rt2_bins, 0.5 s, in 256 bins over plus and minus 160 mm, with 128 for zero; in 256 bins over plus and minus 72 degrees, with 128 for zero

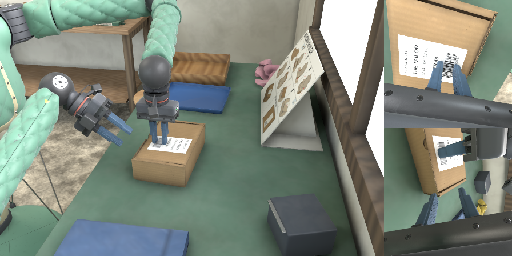R 653 -103 128, 78 9 -62, 61 7 79, 41. L 728 -24 80, 1 0 -100, -100 0 -1, 20. Base. Camera 1055 -878 650, -22 83 -51, 97 25 -1

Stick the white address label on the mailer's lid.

0 129 103 147 128 128 128 110 129 135 161 128 128 128 175 128 128 128
